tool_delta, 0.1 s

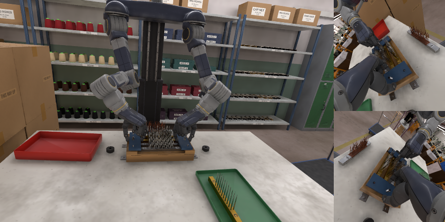R -96 356 662, 0 100 0, 99 0 16, 26, tips 15 17 124, 14 71 125, 7 45 63, -10 42 56, -22 42 51. L 99 356 692, 0 100 0, 99 0 16, 24, tips 15 -21 124, 15 -76 125, 6 -45 63, -10 -42 56, -22 -42 51. Base. Camera 417, 3 33 94, 100 -8 0

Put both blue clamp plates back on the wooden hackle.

R500499500500500500485t500508499i501492499m500500500r500499500l500500500 L500500500500500500485t500492499i501508499m500501501r500500500l500500500 B500500500
